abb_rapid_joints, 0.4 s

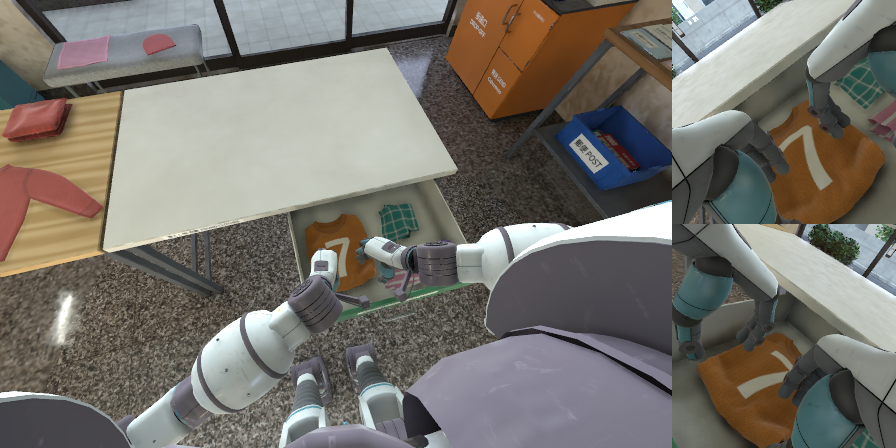R joints 19 68 -69 133 -1 -44 66, 295 -179 759, -8 11 -99, 92 40 -3, 57, tips 21 19 153, 30 96 155, 6 97 154. L joints 11 28 -64 128 -16 -82 59, 299 -48 763, -4 -3 -100, -98 18 4, 56, tips 21 -20 153, 30 -96 155, 6 -97 154. Torso joints 553. Base. Head -15 64. Camera 109 -16 1512, 42 -11 -90, -26 -97 0
T_ROB_R: MoveAbsJ [18.7,68.0,-68.7,132.6,-0.5,-44.1,66.4], vmax, fine, tool0;
T_ROB_R: g_MoveTo 56.6;
T_ROB_R: Set_thumb [21.3,19.5,153.3];
T_ROB_R: Set_index [29.9,96.0,154.5];
T_ROB_R: Set_middle [5.8,96.8,154.3];
T_ROB_L: MoveAbsJ [10.7,28.1,-63.7,128.0,-15.9,-81.7,58.5], vmax, fine, tool0;
T_ROB_L: g_MoveTo 56.4;
T_ROB_L: Set_thumb [21.4,-19.7,153.1];
T_ROB_L: Set_index [29.5,-96.3,154.5];
T_ROB_L: Set_middle [5.8,-96.8,154.5];
Set_torso [553.2];
Set_base [0.0,0.0,0.0];
Set_head [-15.1,63.9];

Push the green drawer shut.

T_ROB_R: MoveAbsJ [10.3,74.6,-63.8,138.4,-17.6,-44.5,80.1], vmax, fine, tool0;
T_ROB_R: g_MoveTo 56.4;
T_ROB_R: Set_thumb [21.7,19.2,153.1];
T_ROB_R: Set_index [29.9,95.9,154.2];
T_ROB_R: Set_middle [5.8,97.2,154.3];
T_ROB_L: MoveAbsJ [12.5,30.8,-61.8,134.4,-16.2,-82.5,57.2], vmax, fine, tool0;
T_ROB_L: g_MoveTo 56.9;
T_ROB_L: Set_thumb [21.2,-19.9,153.3];
T_ROB_L: Set_index [29.6,-96.9,155.0];
T_ROB_L: Set_middle [5.9,-97.0,153.9];
Set_head [-15.0,63.8];
